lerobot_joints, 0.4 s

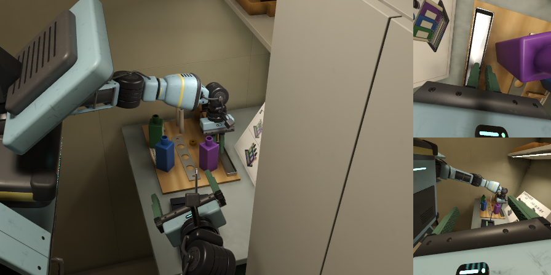R joints 49 36 -17 121 -62 66 -56, 370 -91 409, -8 99 -7, 94 10 34, 110. L joints 81 43 -78 38 -85 76 -92, 568 470 44, 2 -21 -98, -99 -10 0, 15. Torso joints 496. Base. Camera 282 -795 1081, 15 78 -60, 98 -17 2
{"right_j1.pos": 49.3, "right_j2.pos": 35.9, "right_j3.pos": -16.6, "right_j4.pos": 121.1, "right_j5.pos": -61.9, "right_j6.pos": 65.9, "right_j7.pos": -55.6, "right_grip.pos": 100, "left_j1.pos": 81.0, "left_j2.pos": 42.8, "left_j3.pos": -77.9, "left_j4.pos": 38.1, "left_j5.pos": -85.0, "left_j6.pos": 75.9, "left_j7.pos": -92.5, "left_grip.pos": 13, "t1.pos": 496.3, "forward.pos": 0.0, "left.pos": 0.0, "turn_left.pos": 0.0}

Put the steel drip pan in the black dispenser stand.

{"right_j1.pos": 49.3, "right_j2.pos": 35.9, "right_j3.pos": -16.6, "right_j4.pos": 121.1, "right_j5.pos": -61.9, "right_j6.pos": 65.9, "right_j7.pos": -55.6, "right_grip.pos": 100, "left_j1.pos": 80.1, "left_j2.pos": 41.5, "left_j3.pos": -77.8, "left_j4.pos": 35.7, "left_j5.pos": -84.8, "left_j6.pos": 75.0, "left_j7.pos": -93.9, "left_grip.pos": 13, "t1.pos": 496.3, "forward.pos": -0.1, "left.pos": 0.2, "turn_left.pos": 0.0}
